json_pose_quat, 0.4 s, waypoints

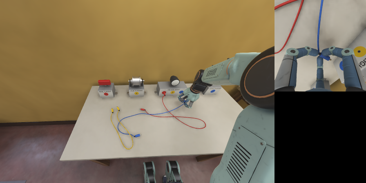R 451 -152 44, 12 0 -99, 99 -3 12, 12, tips 0 -14 132, 12 6 133, -13 7 132. Base. Head -2 46. Camera 67 207 582, 69 -3 -72, -4 -100 0
{"arm": {"position": [0.451, -0.152, 0.044], "rotation": [0.039, 0.716, 0.695, 0.042], "gripper": 0.012, "thumb": [0.000, -0.014, 0.132], "index": [0.012, 0.006, 0.133], "middle": [-0.013, 0.007, 0.132]}, "base": [0.000, 0.000, 0.000], "head": [-0.041, 0.811]}

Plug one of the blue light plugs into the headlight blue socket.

{"arm": {"position": [0.505, -0.168, 0.036], "rotation": [0.041, 0.691, 0.720, 0.047], "gripper": 0.000, "thumb": [0.000, -0.013, 0.132], "index": [0.009, 0.005, 0.131], "middle": [-0.009, 0.006, 0.130]}, "base": [-0.001, 0.000, 0.000], "head": [-0.041, 0.793]}
